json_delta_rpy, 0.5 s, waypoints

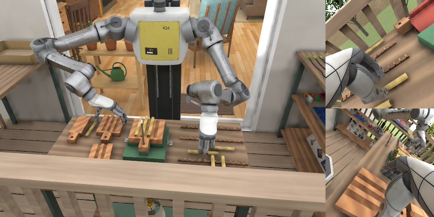R 522 -194 868, 0 4 -100, 2 100 4, 104, tips 8 -16 130, 25 118 132, 6 118 132, -11 119 128. L 670 227 863, -5 0 -100, -100 2 5, 23, tips 15 -31 134, 25 -70 135, 7 -70 135, -11 -43 71. Base. Camera 1417 153 1574, -81 -9 -57, -9 100 -3

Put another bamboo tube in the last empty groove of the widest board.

{"right": {"position": {"x": -0.1, "y": -0.1, "z": 0.0}, "thumb": {"thumb_x": 0.1, "thumb_y": -0.3, "thumb_z": -0.1}, "index": {"index_x": -0.1, "index_y": 0.2, "index_z": -0.1}, "middle": {"middle_x": -0.1, "middle_y": 0.2, "middle_z": 0.0}, "ring": {"ring_x": -0.1, "ring_y": -0.2, "ring_z": 0.1}}, "left": {"position": {"x": -0.4, "y": 1.2, "z": -24.2}, "grip": 0.17, "thumb": {"thumb_x": 1.1, "thumb_y": -4.6, "thumb_z": -0.1}, "index": {"index_x": 0.0, "index_y": 3.7, "index_z": 0.0}, "middle": {"middle_x": 0.0, "middle_y": 4.3, "middle_z": 0.0}, "ring": {"ring_x": 0.0, "ring_y": 0.0, "ring_z": 1.0}}, "base": {"forward": 0.0, "left": 0.1, "turn_left": 0.0}}
